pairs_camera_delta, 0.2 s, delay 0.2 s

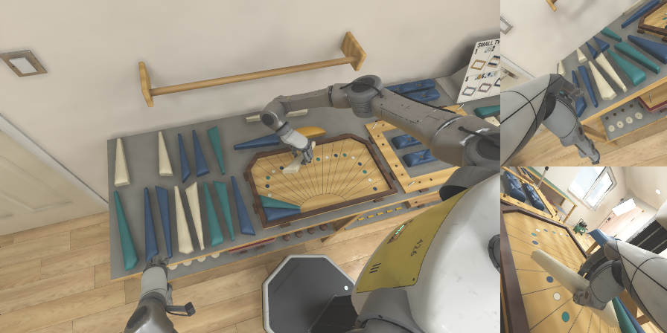R 216 -40 1095, 18 64 74, 80 34 -49, 27, tips 14 26 135, 25 68 135, 6 69 135, -11 70 131. L -248 347 785, -4 48 88, 35 83 -43, 104, tips 9 10 133, 25 -112 135, 6 -113 135, -11 -113 131. Base. Camera 1839, 4 -48 -88

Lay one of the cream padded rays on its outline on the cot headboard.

R: position x=-50 y=+64 z=-35 rotation rx=-5.8 ry=+18.3 rz=+30.3 grip=-15 thumb thumb_x=+2 thumb_y=+21 thumb_z=-5 index index_x=-1 index_y=-12 index_z=-3 middle middle_x=-1 middle_y=-7 middle_z=-2 ring ring_x=+0 ring_y=-1 ring_z=-1 | L: position x=+0 y=+0 z=+0 thumb thumb_x=+0 thumb_y=+0 thumb_z=+0 middle middle_x=+0 middle_y=+0 middle_z=+0 | base forward=+0 left=+0 turn_left=+0.0
